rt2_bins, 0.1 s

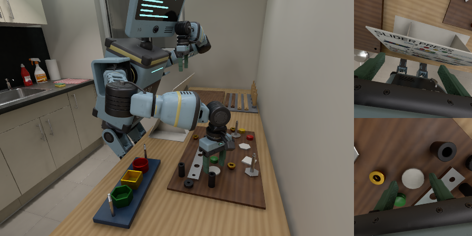R 536 -431 37, 0 0 -100, -65 -76 0, 64. L 289 76 312, 0 0 -100, 0 -100 0, 110. Base. Camera 583 -1018 478, -28 88 -39, 96 29 -3

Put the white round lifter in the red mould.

0 128 128 125 128 128 128 106 128 128 128 128 128 128 0 128 128 128
